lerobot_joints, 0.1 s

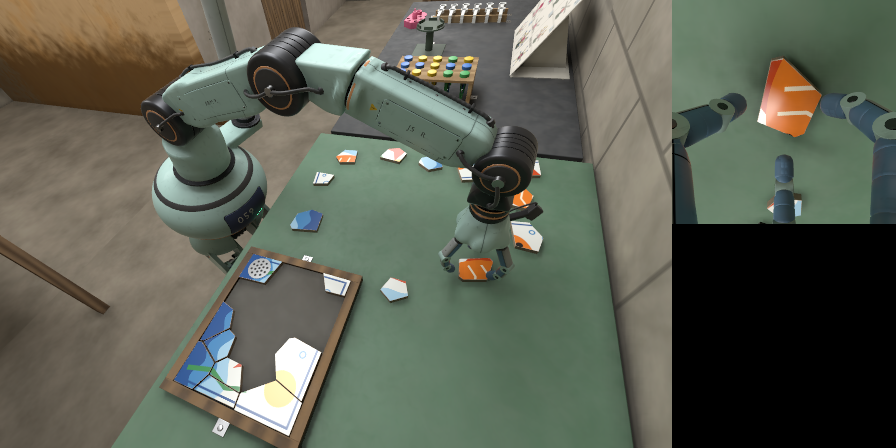R joints -8 55 47 -1 68 80, 651 90 37, 0 0 -100, 30 -95 0, 68, tips 0 -42 147, 36 21 147, -36 21 147. Torso joints 231. Base. Camera 696 -305 596, -46 46 -76, 80 58 -14
{"j1.pos": -7.6, "j2.pos": 55.1, "j3.pos": 46.9, "j4.pos": -1.2, "j5.pos": 68.2, "j6.pos": 80.2, "grip.pos": 48, "thumb_x.pos": 0.0, "thumb_y.pos": -42.4, "thumb_z.pos": 146.8, "index_x.pos": 36.2, "index_y.pos": 20.8, "index_z.pos": 147.1, "middle_x.pos": -36.0, "middle_y.pos": 21.0, "middle_z.pos": 146.8, "t1.pos": 231.1, "forward.pos": 0.0, "left.pos": 0.0, "turn_left.pos": 0.0}

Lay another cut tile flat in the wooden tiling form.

{"j1.pos": -7.3, "j2.pos": 56.6, "j3.pos": 44.3, "j4.pos": -1.1, "j5.pos": 69.3, "j6.pos": 69.1, "grip.pos": 48, "thumb_x.pos": 0.0, "thumb_y.pos": -42.5, "thumb_z.pos": 146.8, "index_x.pos": 36.3, "index_y.pos": 20.9, "index_z.pos": 147.0, "middle_x.pos": -36.0, "middle_y.pos": 20.8, "middle_z.pos": 146.7, "t1.pos": 231.1, "forward.pos": 0.1, "left.pos": 0.0, "turn_left.pos": 0.0}
